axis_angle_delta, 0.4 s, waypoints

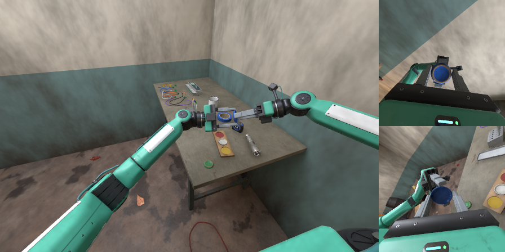R 543 -348 1126, 46 79 -41, 51 -61 -61, 54. L 558 -334 1117, -28 -95 9, 68 -14 72, 53. Camera 138 -27 1444, 76 -21 -61, -27 -96 0

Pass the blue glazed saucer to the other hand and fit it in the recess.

right position: 0.0 0.0 0.1; rotation: -0.09 -0.86 0.51 0.1; gripper: 4.5
left position: 0.1 0.0 0.0; rotation: -0.17 0.72 -0.67 0.2; gripper: 7.4
